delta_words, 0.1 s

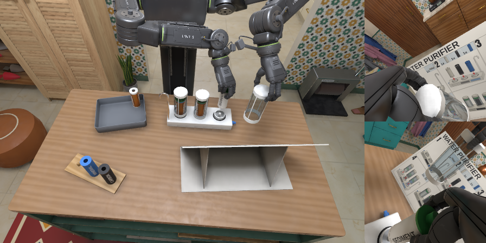R 178 588 577, -1 100 1, 44 1 -90, 30, tips 13 14 104, 20 58 105, 6 56 106, -9 36 47, -18 35 43. L 262 468 465, 0 100 0, -40 0 92, 49, tips 13 -8 105, 20 -70 105, 5 -70 105, -8 -36 47, -18 -35 43. Base. Camera 775, 1 80 59, 100 -2 0

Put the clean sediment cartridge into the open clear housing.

R down 14 tipaway 0 close 15t503532489i498484495m498483492r500499500l500500500 L right 0 close 15t502467492i498517498m500517495r500500500l500500500 B500500500
